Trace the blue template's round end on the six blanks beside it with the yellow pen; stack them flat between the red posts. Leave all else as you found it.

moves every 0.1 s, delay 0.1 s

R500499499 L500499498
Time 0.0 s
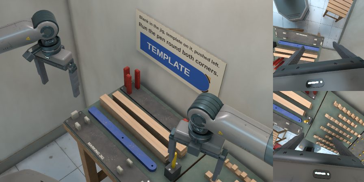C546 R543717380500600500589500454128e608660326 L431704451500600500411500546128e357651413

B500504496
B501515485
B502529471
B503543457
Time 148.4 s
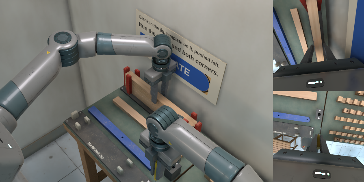C546 R516734383498600498567500426012e571669318 L522744476501600500574500568044e436670466

L499490499
L498481497e503490498
L491473488e495483501
L483473475500499500500
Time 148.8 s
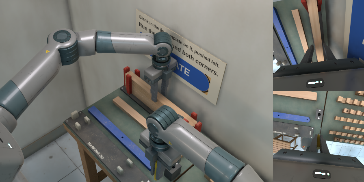C546 R516734383498600498567500426012e571669318 L522740476501600500574500568044e436669466

L473488463
L469508457500499501500
L472530462500499501500
L479542470e491519506
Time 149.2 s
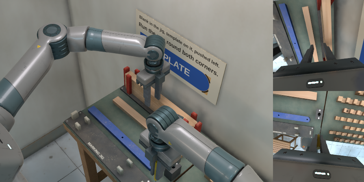C546 R516734383498600498567500426012e571669318 L513737464501600501573499568044e429664468

L486540480
L491530487
L495515493
hold
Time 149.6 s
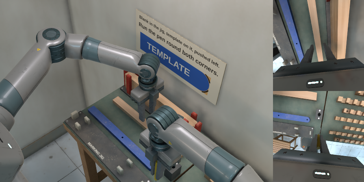C546 R516734383498600498567500426012e571669318 L509750457500600501573500569044e426670470

L499501498
hold
hold
L500506499
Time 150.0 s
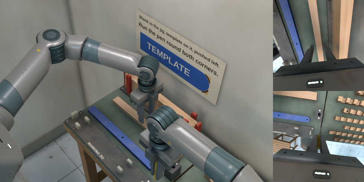C546 R516734383498600498567500426012e571669318 L509751456500600500573500569044e425671470

L500514499
L500524499
L501529498
L500528498
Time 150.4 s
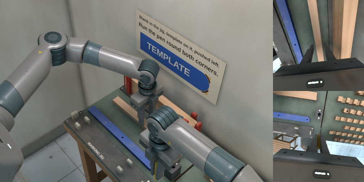C546 R516734383498600498567500426012e571669318 L509757456500600500573500569044e426674470

L500522498
L500512499
hold
L499500499
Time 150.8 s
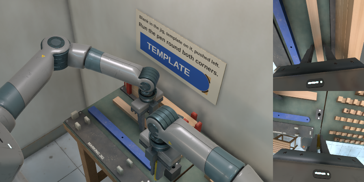C546 R516734383498600498567500426012e571669318 L509764456500600500573500569044e427679470

L499500499500500500460e503499499
L499499499500500500460
L499499499500500500468
hold
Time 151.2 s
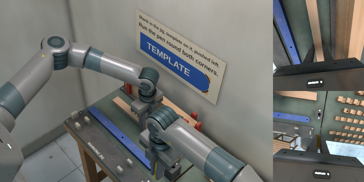C546 R516734383498600498567500426012e571669318 L509764456500600500573500569032e427678470

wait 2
L500494499
L500489499
L500480499
L498473499
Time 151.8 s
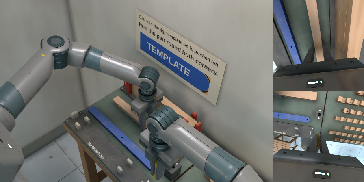C546 R516734383498600498567500426012e571669318 L509763456500600500573500569033e427677470

L492467495
L484466489
L470474480e478485507
L457486472500501500500e473489508
